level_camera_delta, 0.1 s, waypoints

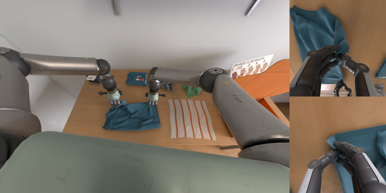R 62 709 385, 0 100 -8, 1 -8 -100, 0, tips 0 -8 146, 23 -1 145, 0 10 149, -23 0 146. L -196 621 350, 0 100 0, 3 0 100, 0, tips 0 7 143, 23 -5 145, 0 -11 146, -23 -5 145. Base. Head 7 57. Camera 1564, 0 84 54, 100 0 0

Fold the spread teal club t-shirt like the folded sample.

R501485488508500500501t500511496i500500500m500488496r500499500 L500502491504492500501t500495498i500500500m500505498r500500501 E500500
